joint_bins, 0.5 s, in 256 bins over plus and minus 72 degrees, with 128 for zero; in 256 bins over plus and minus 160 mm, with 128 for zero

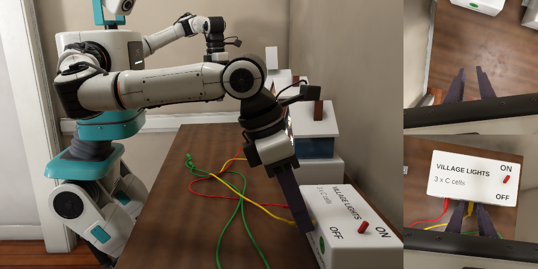R joints 68 70 -58 59 -98 75 -13, 545 -617 55, 35 -1 -93, -2 -100 0, 29. L joints 114 34 -102 108 -70 86 -86, 408 120 138, 0 0 -100, 38 -92 0, 28. Torso joints 281. Base. Camera 413 -1113 352, -6 96 -28, 100 4 -5

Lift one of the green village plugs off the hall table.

128 128 128 128 128 128 128 57 131 109 123 123 132 118 192 56 127 128 128 128
